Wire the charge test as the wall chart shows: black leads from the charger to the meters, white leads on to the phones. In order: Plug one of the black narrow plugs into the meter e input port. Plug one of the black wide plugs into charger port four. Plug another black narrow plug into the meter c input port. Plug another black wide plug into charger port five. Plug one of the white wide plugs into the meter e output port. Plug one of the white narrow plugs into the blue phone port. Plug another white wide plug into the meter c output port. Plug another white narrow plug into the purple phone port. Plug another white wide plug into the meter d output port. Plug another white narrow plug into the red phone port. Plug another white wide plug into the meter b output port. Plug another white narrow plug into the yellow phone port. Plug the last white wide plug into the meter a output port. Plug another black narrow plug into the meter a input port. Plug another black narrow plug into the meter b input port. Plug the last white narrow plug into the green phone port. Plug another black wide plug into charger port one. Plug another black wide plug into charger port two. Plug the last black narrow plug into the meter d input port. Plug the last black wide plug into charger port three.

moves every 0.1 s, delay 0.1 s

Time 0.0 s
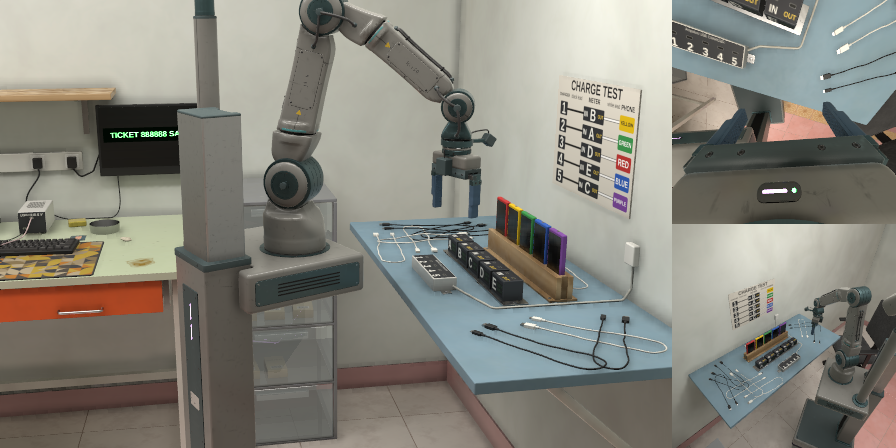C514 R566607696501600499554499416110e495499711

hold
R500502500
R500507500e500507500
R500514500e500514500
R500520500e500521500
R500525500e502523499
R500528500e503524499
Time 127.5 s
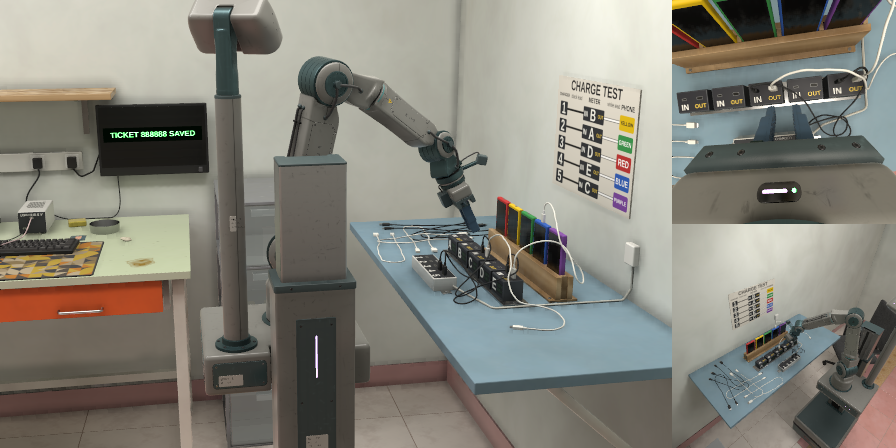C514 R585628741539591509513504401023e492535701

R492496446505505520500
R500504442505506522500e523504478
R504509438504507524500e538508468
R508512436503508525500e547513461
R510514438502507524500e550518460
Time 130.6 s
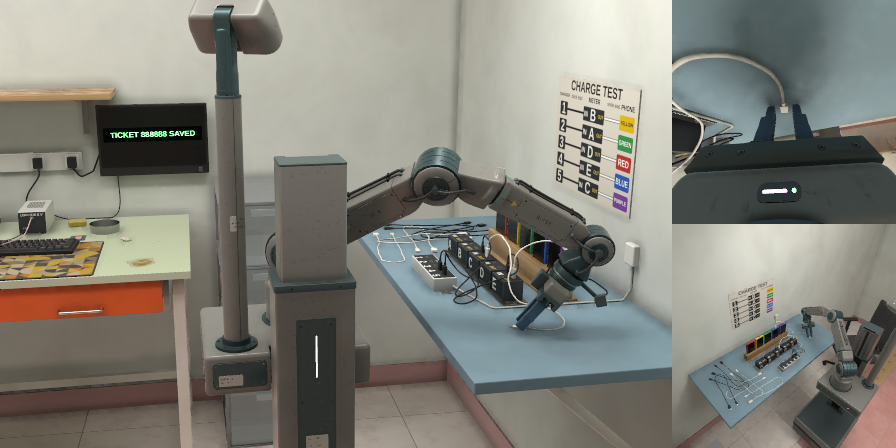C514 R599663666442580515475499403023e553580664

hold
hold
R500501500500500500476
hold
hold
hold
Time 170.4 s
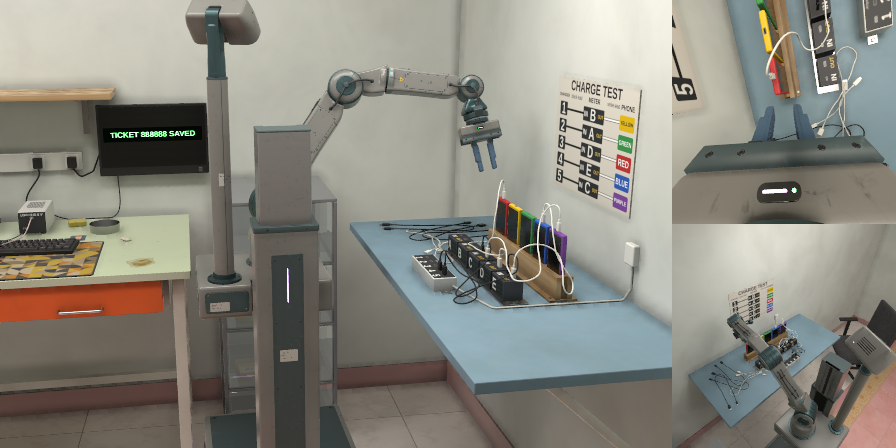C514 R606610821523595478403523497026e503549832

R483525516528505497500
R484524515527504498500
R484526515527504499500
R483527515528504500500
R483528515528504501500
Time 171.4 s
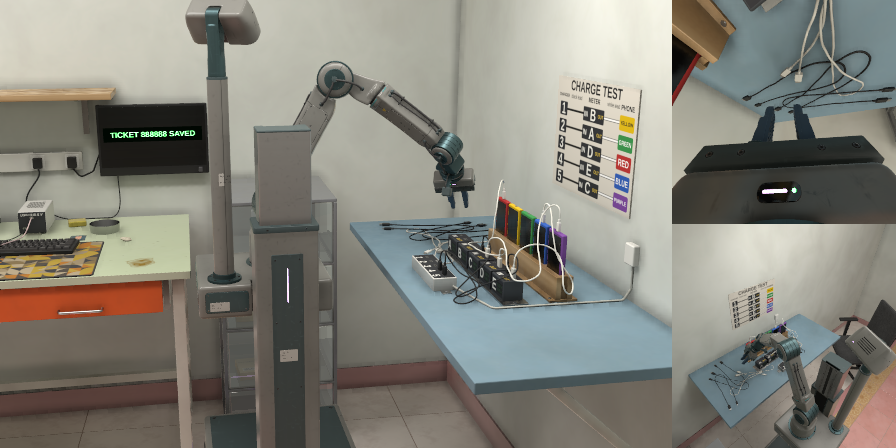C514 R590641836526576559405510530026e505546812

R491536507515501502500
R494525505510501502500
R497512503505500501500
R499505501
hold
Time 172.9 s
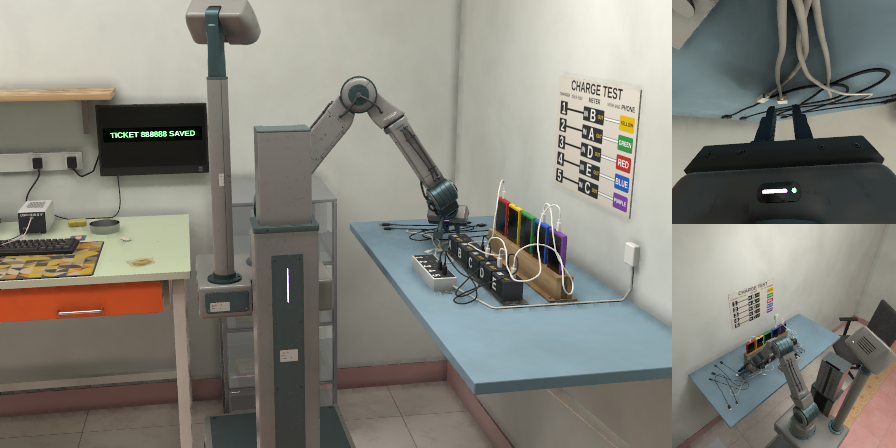C514 R588659846526565572406501533022e517555813

R501509502
R500506501
hold
R500503500500500500500
hold
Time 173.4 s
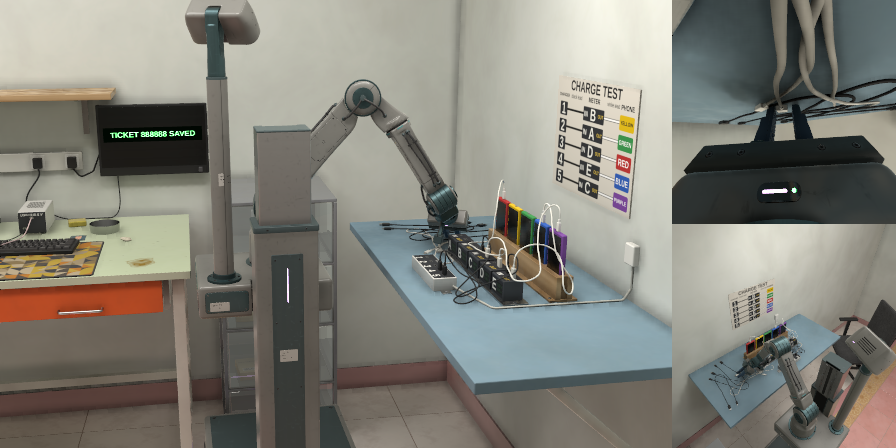C514 R589662847526565572406502533022e519556813

hold
R500503500500500501477
hold
hold
hold
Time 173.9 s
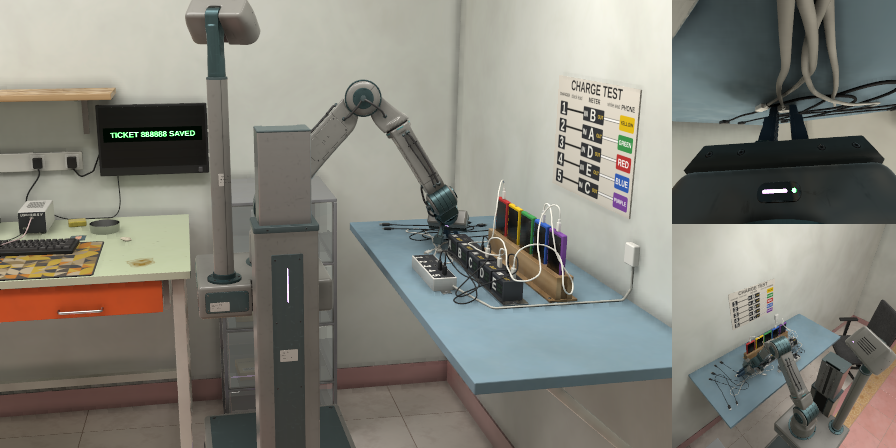C514 R589662847527564572406502533015e519556813

R499502501
R499497501
R499490500
R500478497498499498500
R500470492497497495500
R500469484493494490500
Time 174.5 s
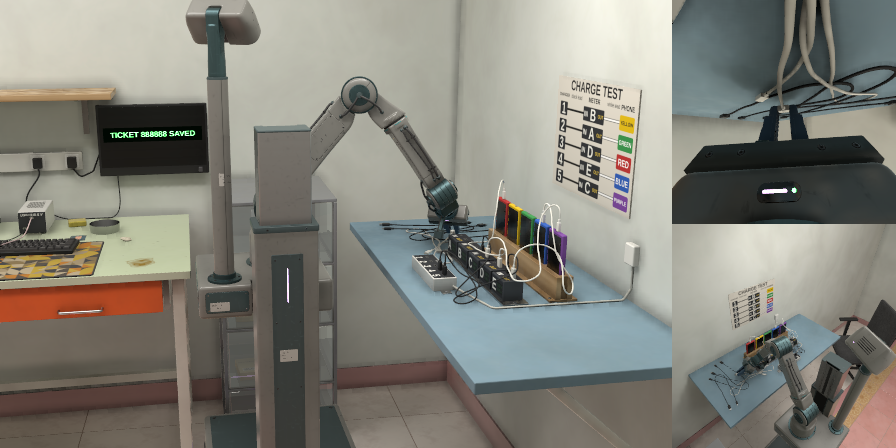C514 R589655846527565571405505532015e514552813

R500474476490491485500
R500478471487488481500
R500482469486487479500
R500485468484486479500
R499488468483486480500
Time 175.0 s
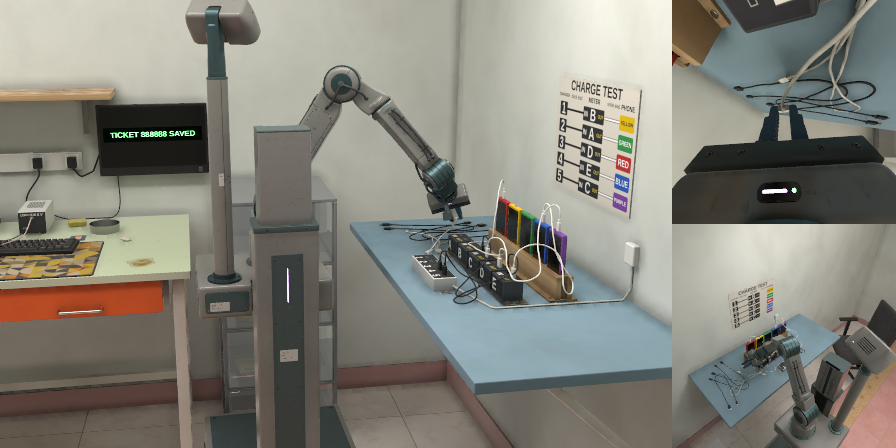C514 R589644832535570562408539508015e504545810

R499489469483485481500
R499491470482485481500
R499491470482485482500
R499491470481485483500
R499491470481484483500
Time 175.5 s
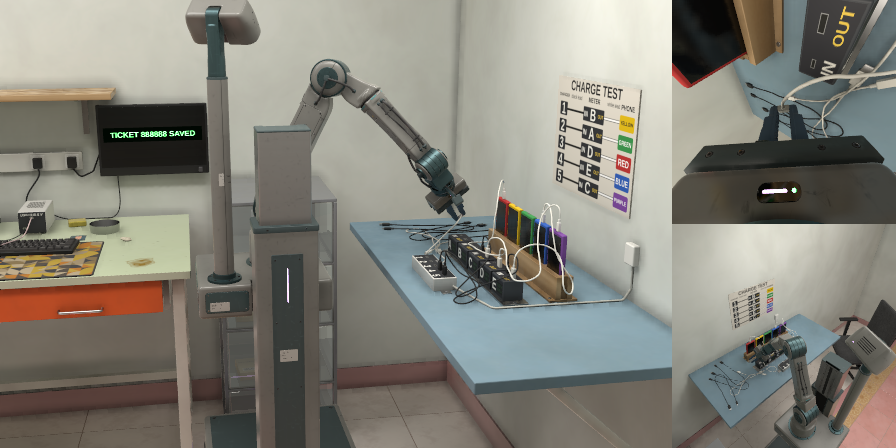C514 R588639815545575549431564466015e496542807

R499492470481484484500
R499493470481485485500
R499493472481485487500
R499493471480485487500
R499494470479484487500
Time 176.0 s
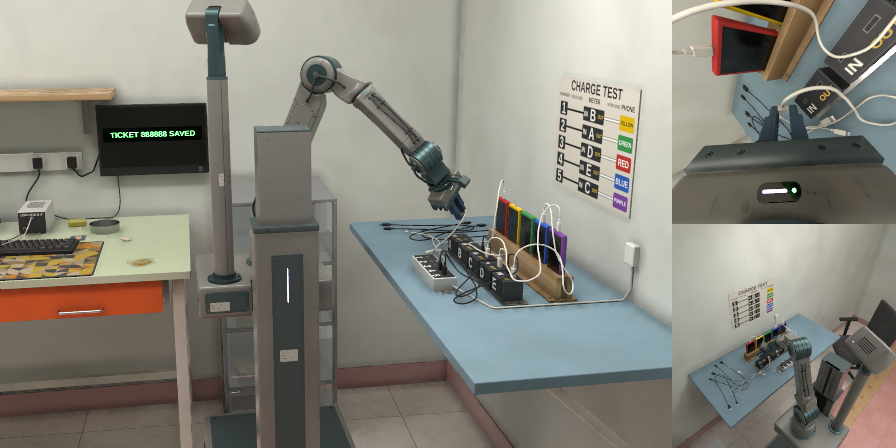C514 R588635802551577538458561433015e490540805

R499494469479484488500
R499494470478484488500
R499495469478484489500
R498496470477483490500
R499498469477483491500
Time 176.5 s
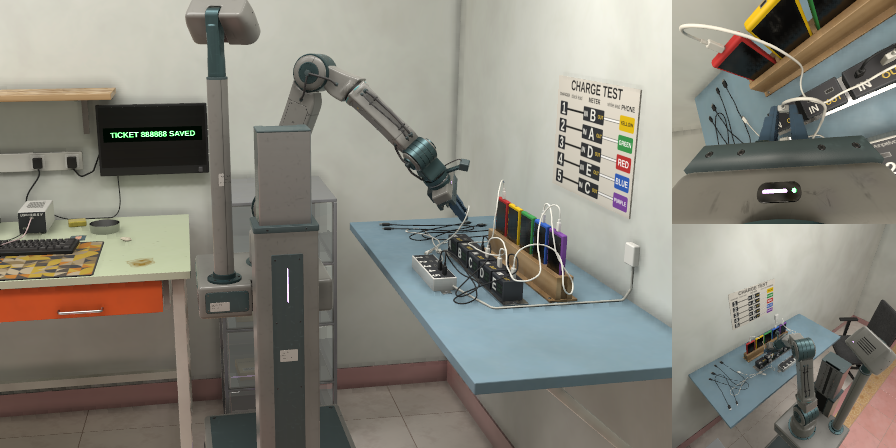C514 R587633786558578524491535407015e487538803

R499501470477484491500e496500492
R501506473479486493500
R503510477482488494500
R508516487488491497500
R511520494493496498500
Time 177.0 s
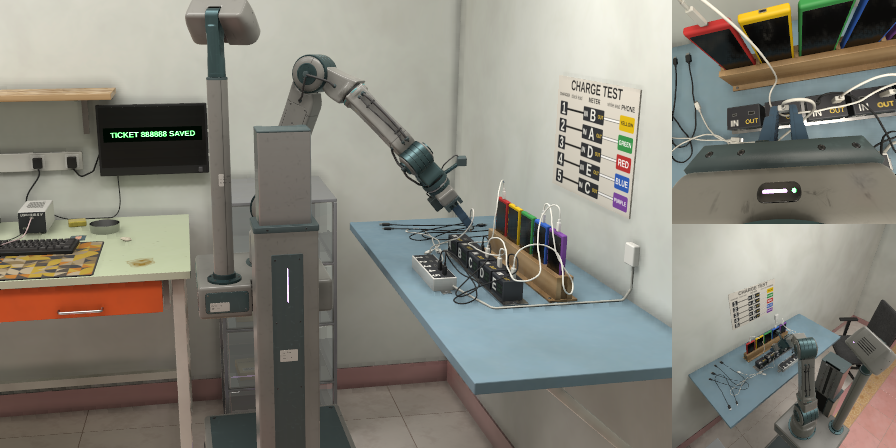C514 R588636774563577512516503401015e488539799

R512518499
R509513500
R504506500
hold
R500500501500499500500
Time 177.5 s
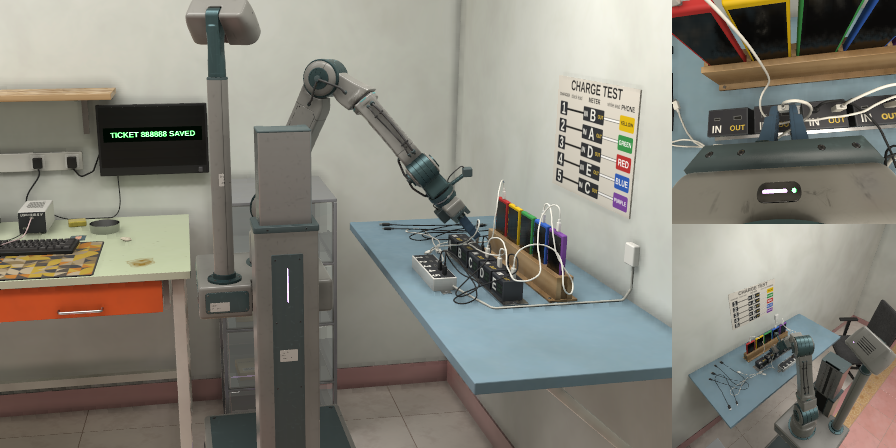C514 R592642774563577511517500401015e494542798

hold
hold
hold
R499501499499501500500
R498503498
R498505499499501499500
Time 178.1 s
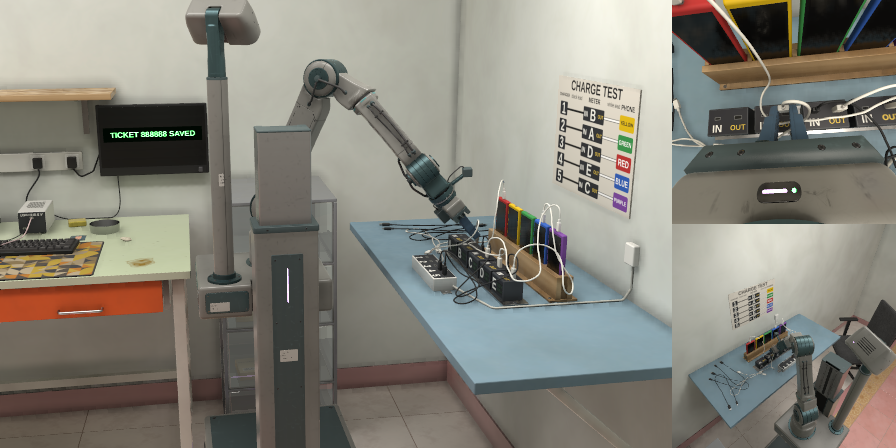C514 R592642774563577510517499401015e494542798

R499507499
R500508500
R500508500
R500508500
R500509500
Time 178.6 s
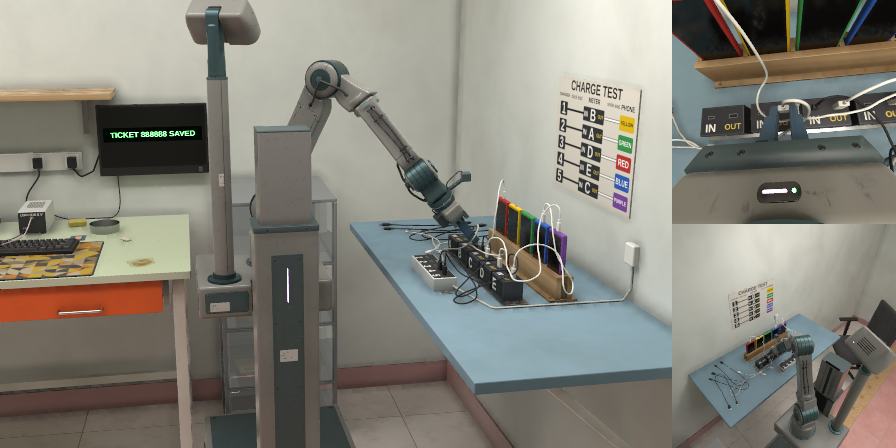C514 R592646774564576510517499401015e496542797

R500512500
R500514500
R500513500
R500509500
R500506500
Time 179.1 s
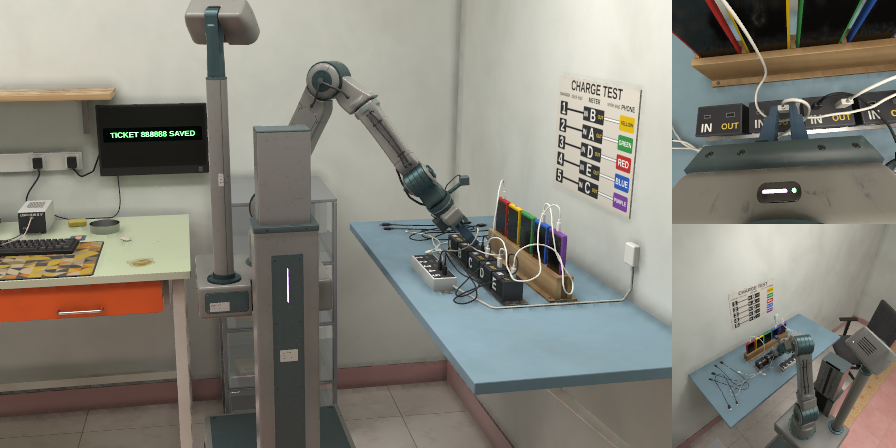C514 R592647774565575510517498401014e497543796

R500502500
R500500500
R500498500
hold
hold
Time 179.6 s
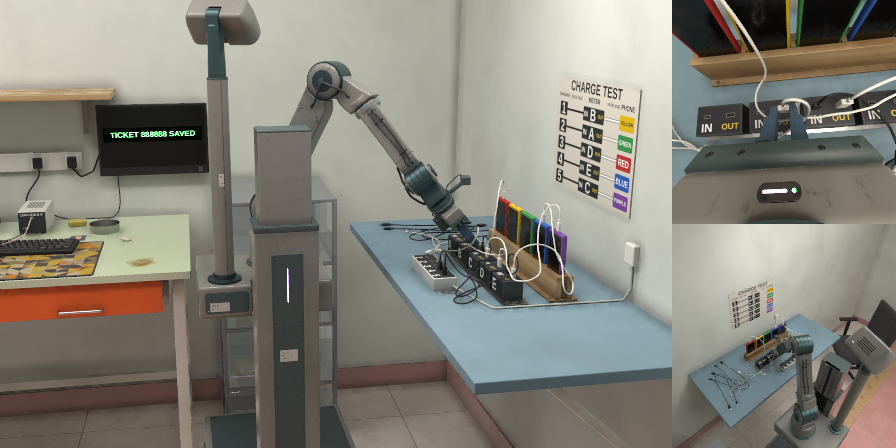C514 R592647774563577510516499401014e496543797

R500497500500500500510
R500497500500500500509
R499498500
R496497499
R492491498
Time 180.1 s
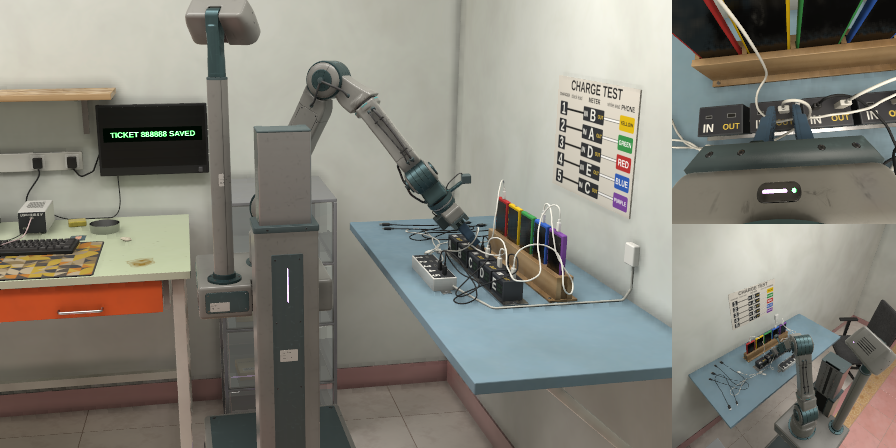C514 R591646774563577510516499401023e496542797

R486481498
R482473499501500500493
R481472504503503503500
R484476511505507506500
R489488523508513510500
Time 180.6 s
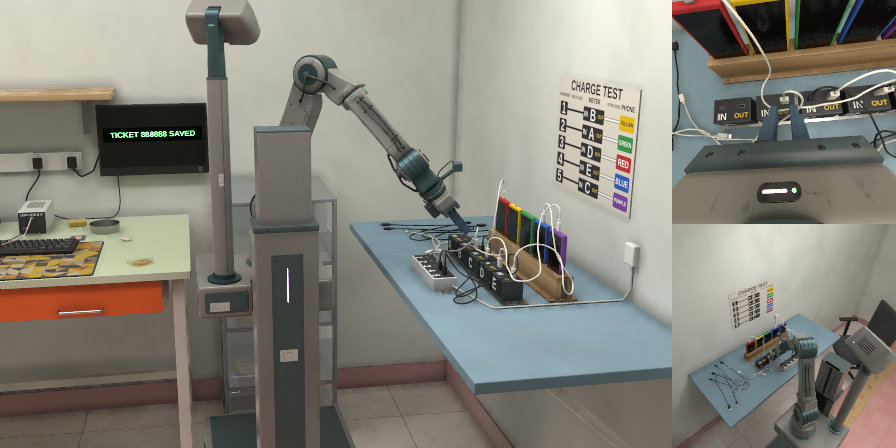C514 R584636774562578510514502401016e484538801

R492501532511517513500
R495510537513520515500
R496512537513522516500
R495512538512523516500
R494512539510523516500
